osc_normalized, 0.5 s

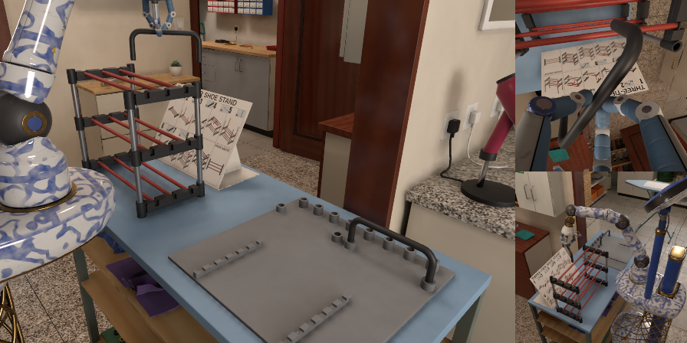R 521 256 1280, 16 18 -97, 55 80 24, 9, tips 0 -20 146, 5 7 143, -7 7 143. Base. Camera -97 -881 1366, 61 68 -40, 75 -66 2

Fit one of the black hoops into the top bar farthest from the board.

[-0.352, 0.659, 0.022, 0.016, -0.008, 0.456, 1.00, 0.000, 0.000, 0.000, 0.000, 0.000, 0.000, 0.000, 0.000, 0.000, 0.000, 0.000, 0.000]
